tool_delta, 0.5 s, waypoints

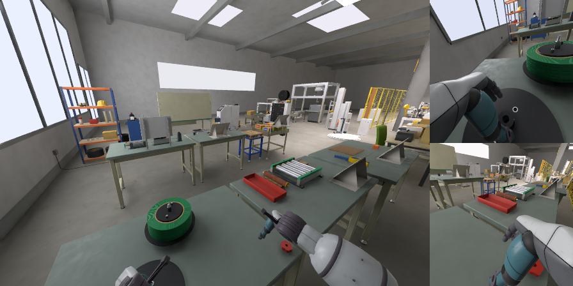R 258 644 570, -35 90 26, 61 1 79, 58, tips 21 5 153, 22 111 155, 9 54 93. L -260 664 337, 12 95 29, 91 1 -41, 82, tips 21 -7 154, 30 -109 155, 6 -109 154. Base. Camera 739, 0 30 95, 100 0 0

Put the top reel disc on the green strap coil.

R399528474485497529500t500500500i500500500m500500501 L498500505500499500501t500501500i500500500m500500500 B500500500
